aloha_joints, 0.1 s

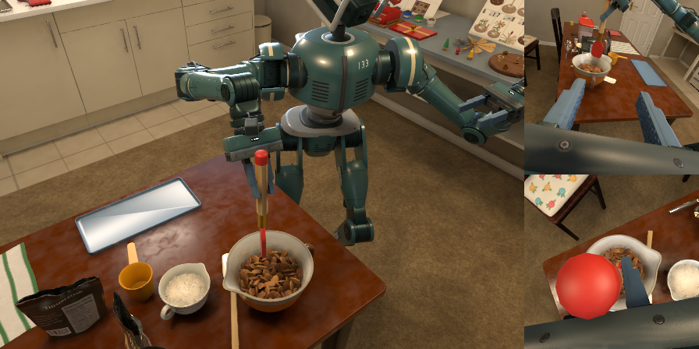R joints 111 46 -88 74 -87 77 11, 628 -283 361, 54 17 -82, 31 -95 1, 23. L joints 39 45 10 104 -62 87 -31, 433 248 389, 25 -95 -17, -97 -25 0, 60. Torso joints 323. Base. Camera 1240 -327 922, -76 5 -65, 8 100 -1
[0.689, 0.783, 0.167, 1.822, -1.083, 1.520, -0.544, 0.54, 1.943, 0.807, -1.533, 1.288, -1.525, 1.344, 0.186, 0.21, 0.323, 0.000, 0.000, 0.000]

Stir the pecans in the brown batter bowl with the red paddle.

[0.688, 0.783, 0.168, 1.823, -1.083, 1.520, -0.544, 0.54, 1.902, 0.824, -1.539, 1.323, -1.541, 1.301, 0.193, 0.00, 0.323, 0.000, 0.000, 0.000]
